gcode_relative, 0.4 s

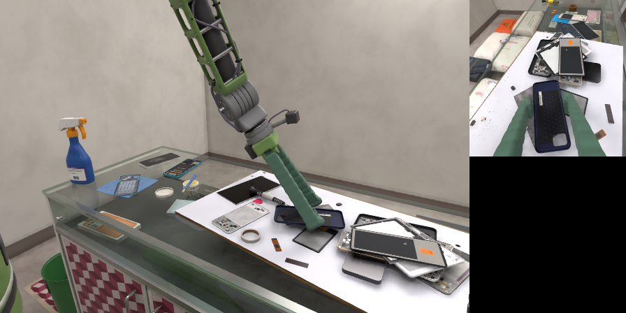R 709 -348 50, 20 -53 -82, -93 -35 0, 74. Camera 95 -535 421, 78 52 -35, 55 -84 -2

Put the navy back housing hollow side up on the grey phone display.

G91 G1 X-9.0 Y-63.4 Z36.4 A-1.0 B-0.9 C-4.1 S71.4
